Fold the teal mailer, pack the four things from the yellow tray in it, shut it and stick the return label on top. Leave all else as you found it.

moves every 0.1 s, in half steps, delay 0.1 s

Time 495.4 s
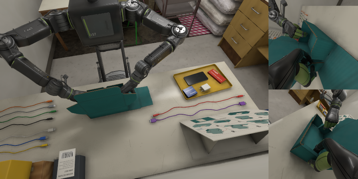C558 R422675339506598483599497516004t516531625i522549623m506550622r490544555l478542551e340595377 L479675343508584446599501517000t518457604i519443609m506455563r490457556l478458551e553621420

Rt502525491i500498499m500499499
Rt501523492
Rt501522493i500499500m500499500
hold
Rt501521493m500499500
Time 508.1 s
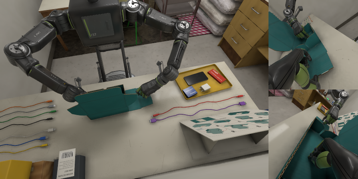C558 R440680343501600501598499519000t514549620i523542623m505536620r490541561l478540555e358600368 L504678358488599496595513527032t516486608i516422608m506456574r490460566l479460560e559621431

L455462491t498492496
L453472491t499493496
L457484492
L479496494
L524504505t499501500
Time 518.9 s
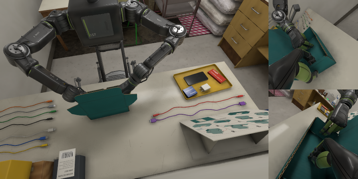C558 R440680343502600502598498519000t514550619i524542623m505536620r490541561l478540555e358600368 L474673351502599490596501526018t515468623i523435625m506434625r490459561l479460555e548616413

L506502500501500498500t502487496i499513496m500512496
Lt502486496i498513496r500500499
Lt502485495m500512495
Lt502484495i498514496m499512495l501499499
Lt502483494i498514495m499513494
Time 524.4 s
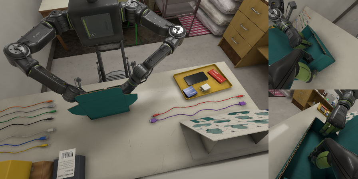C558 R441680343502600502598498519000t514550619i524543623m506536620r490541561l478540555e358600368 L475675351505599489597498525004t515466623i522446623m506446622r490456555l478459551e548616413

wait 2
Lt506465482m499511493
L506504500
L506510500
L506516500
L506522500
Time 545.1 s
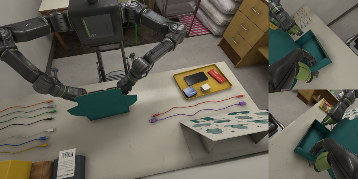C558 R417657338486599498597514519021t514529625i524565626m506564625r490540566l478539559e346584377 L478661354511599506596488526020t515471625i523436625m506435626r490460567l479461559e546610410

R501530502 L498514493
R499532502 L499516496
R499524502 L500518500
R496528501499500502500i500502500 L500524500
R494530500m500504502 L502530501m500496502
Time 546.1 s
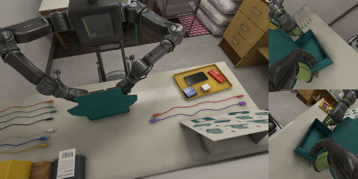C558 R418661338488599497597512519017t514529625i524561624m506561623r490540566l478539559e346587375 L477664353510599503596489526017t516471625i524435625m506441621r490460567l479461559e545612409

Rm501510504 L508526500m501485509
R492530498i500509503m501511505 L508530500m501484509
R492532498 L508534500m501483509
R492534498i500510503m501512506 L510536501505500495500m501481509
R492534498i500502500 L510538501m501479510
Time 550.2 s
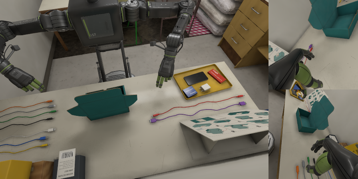C558 R358641351500600500589501455050t515515625i524579625m506579626r490540566l478539559e303607425 L533658372498600501526499597081t515502625i524406626m506405626r490460567l479461559e567608467

L598506530500472500500
L598506530500472500500
L598506528502472499500
L598506528502472499500
L596506529501472498500
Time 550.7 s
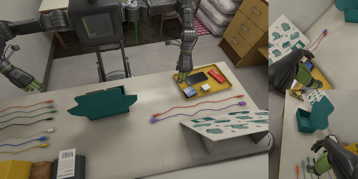C558 R358641351499600500589501455050t515515625i524579625m506579626r490540566l478539559e303607425 L560660380498600502499498600081t515502625i524406626m506405626r490460567l479461559e566607479

L596506529501472498500e497504524
L596506529500472500500e497504518
L596506527500472500500e499502512
L590504526501474498500e500500506
L556504516501484498500
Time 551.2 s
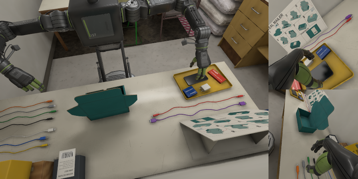C558 R358641351499600500589501455050t515515625i524579625m506579626r490540566l478539559e303607425 L587662388498600502472498596081t515502625i524406626m506405626r490460567l479461559e565607483

hold
hold
hold
hold
hold
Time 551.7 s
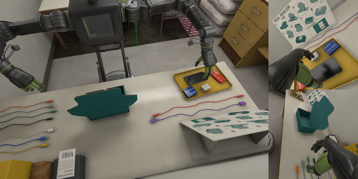C558 R358641351499600500589501455050t515515625i524579625m506579626r490540566l478539559e303607425 L592663389498600502468498595081t515502625i524406626m506405626r490460567l479461559e565607483

hold
L499498498
hold
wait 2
L496538501t500498500i500501500m500501500
L493576502t500492501i500504501m500504500r500499498l500500499
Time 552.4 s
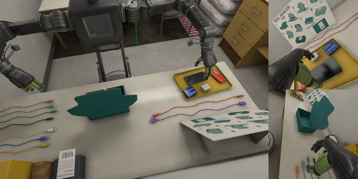C558 R358641351499600500589501455050t515515625i524579625m506579626r490540566l478539559e303607425 L591666389498600502468498595081t515501625i524406626m506405626r490460567l479461559e565607483

L495576503t500498500i500501500m500502500r500500499l500499500
L498556501t500501500i500499500m500499500l500500501
L498538499t500504499m500498500l500500501
L498524499
hold
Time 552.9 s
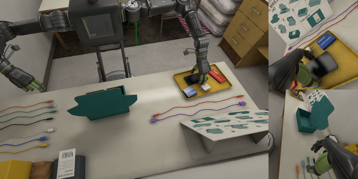C558 R358641351499600500589501455050t515515625i524579625m506579626r490540566l478539559e303607425 L591680389498600501468498595079t515500624i524406626m506406625r490460566l479461560e566608480

L499502502
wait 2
L499504502
L499506502
L499506502t500494500i500503500m500505500
hold
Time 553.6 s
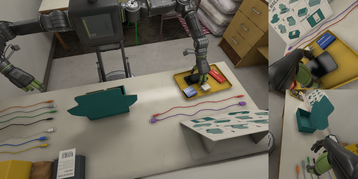C558 R358641351499600500589501455050t515515625i524579625m506579626r490540566l478539559e303607425 L591681389499600501468499595079t515501624i524406626m506406625r490460566l479461560e566608480

L499506502i500503499
Lt500495500i500503499m500506500
Lt500499500i500504500
Li500506500
L499506504t500501500i500502500m500505501
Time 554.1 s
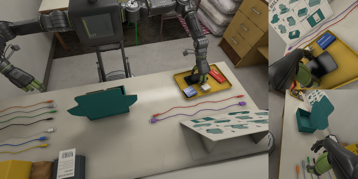C558 R358641351499600500589501455050t515515625i524579625m506579626r490540566l478539559e303607425 L591681389499600500468499595070t515495624i524410625m506409624r490460566l479461560e566608480

L499508504i500501500m500505501
L499510504m500505501
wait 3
L499512504t500493500i500504500m500503500
Lt501482500i499509500m500508500r500499498l500500498
Lt502471498i499514500m500513499r500500497l501500497
Lt502469497i499516500m500515499r500500497
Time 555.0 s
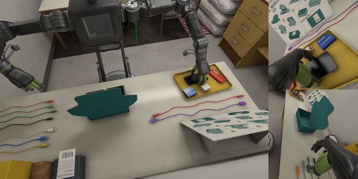C558 R358641351500600500589500455050t515515625i524579625m506579626r490540566l478539559e303607425 L591681388499600500468500595067t515494624i524412625m506411624r490460564l479461558e566608480

Lt502469496i499517499m500516498r500500497l501499497
Li499518499r500500497
Lr500500497l500500498
Lr500500497l500500498
hold
Lr500499497l500499498
hold
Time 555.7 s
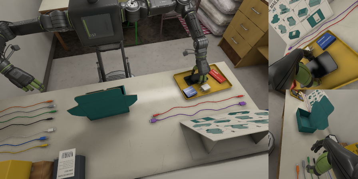C558 R358641351500600500589500455050t515515625i524579625m506579626r490540566l478539559e303607425 L591681388499600500468500595066t515494625i524413625m506412624r491460558l479460553e566608480

L499510504t502468495m500516498l500499498
L499508504
L499506504t502467495i499519498r499499499l500499499
L499504504
Lm499517498r499498499l500499499
hold
Lt503467495
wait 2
L497476503
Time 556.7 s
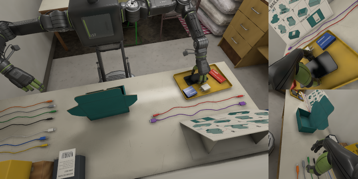C558 R358641351499600500589501455050t515515625i524579625m506579626r490540566l478539559e303607425 L591681388499600500468499595066t515493625i524413625m506412624r490457556l478458551e566608480

L489446501
L474424490500502500500
L452422484
L431436478500502500500t501480493i499515497m500515497
L418454473t498509504i501500502m501500503r500503510l501503509
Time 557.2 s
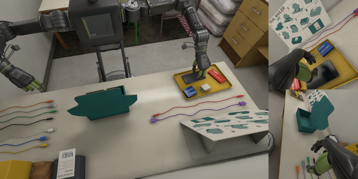C558 R358641351499600500589501455050t515515625i524579625m506579626r490540566l478539559e303607425 L581664386499600501469499595012t517459619i523433623m506431622r490457556l478458551e565607483

L445476480502502501500t498511505i501499502m501500503
L481492493t498511505i501498502m501499503
Lt499501502i500503501m500504501
Lt500497500m500505500
Lt500496500i500504500m500505500
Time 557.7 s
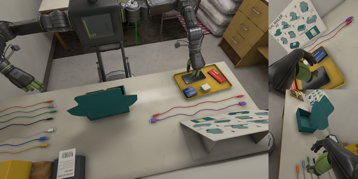C558 R358641351499600500589501455050t515515625i524579625m506579626r490540566l478539559e303607425 L574661384499600502470498595017t515467624i523435626m506435625r490460566l479461560e565607482

Lt500496500i500506500m500505500
Li500506500m500505500
Lt500497500i500505500m500505500
Lt500497500i500506500m500505500
Lt500496500i500506500m500505500
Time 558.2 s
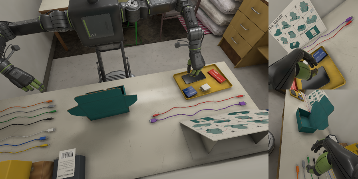C558 R358641351499600500589501455050t515515625i524579625m506579626r490540566l478539559e303607425 L574661384499600502470498595004t515462624i524443626m507442625r490460566l479461560e565607482

Li500506500m500505500
Lt500511500i500490500m500490500
L503500503t500524500i501474500m500477500
L509502505t500535500i501465500m500471500
L511504505498500499500t500533500i500470500m500472500
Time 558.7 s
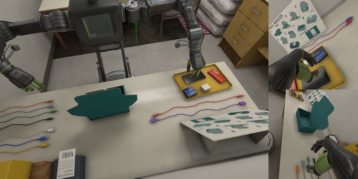C558 R358641351499600500589501455050t515515625i524579625m506579626r490540566l478539559e303607425 L575662384499600502470498595041t515481625i524424627m507425626r490460566l479461560e565607482

L509504505i499480499m500479500
L509504507
L509504505
L509504505
L507504504499500498500
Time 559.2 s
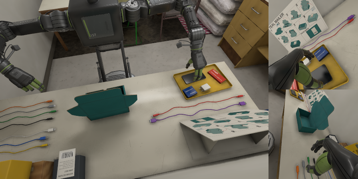C558 R358641351499600500589501455050t515515625i524579625m506579626r490540566l478539559e303607425 L577663385499600501470499595083t515503625i524404626m507404626r490460566l479461560e565606483

L509504505
L509502505
L509502505
L509504505
L509504505498500499500
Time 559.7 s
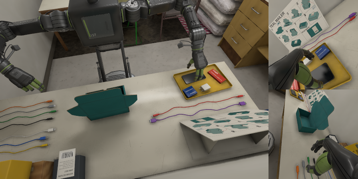C558 R358641351499600500589501455050t515515625i524579625m506579626r490540566l478539559e303607425 L580664386500600500470500595083t515503625i524404626m507404626r490460566l479461560e565606484

L507502504
L507502504
L509504505
L509504505498500499500
L509504505
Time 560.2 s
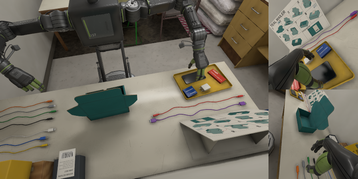C558 R358641351499600500589501455050t515515625i524579625m506579626r490540566l478539559e303607425 L582666387500600499470501595083t515503625i524404626m507404626r490460566l479461560e564606485

L509504505
L509504505
L507502504
L507502504498500499500
L509504505
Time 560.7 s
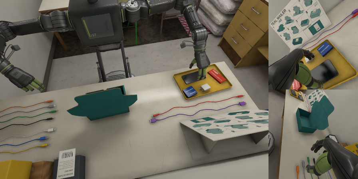C558 R358641351499600500589501455050t515515625i524579625m506579626r490540566l478539559e303607425 L585667389500600498470502595083t515503625i524404626m507404626r490460566l479461560e564606486

L509504505
L509502505
L509502505498500499500
L507504504
L507504504
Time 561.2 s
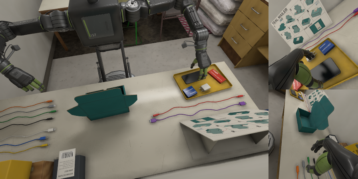C558 R358641351499600500589501455050t515515625i524579625m506579626r490540566l478539559e303607425 L587668390500600497470503595083t515503625i524404626m507404626r490460566l479461560e564606487

L509502505
L507502504
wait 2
L500498500
hold
L500510500
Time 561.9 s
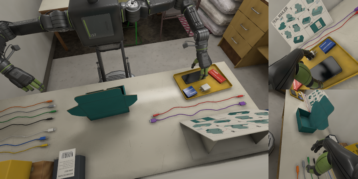C558 R358641351499600500589501455050t515515625i524579625m506579626r490540566l478539559e303607425 L589669391500600497470503595083t515503625i524404626m507404626r490460566l479461560e564606487

L496540499
L496556499502500501500
L498544499
L499522496
L503508490
